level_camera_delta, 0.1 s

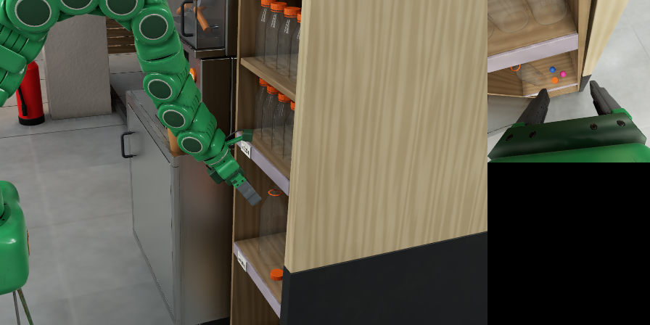R 33 701 1364, 59 79 18, 30 -1 -95, 78. Camera 1052, 1 42 91, 100 -3 0

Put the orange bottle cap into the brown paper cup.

R501548525498510494494
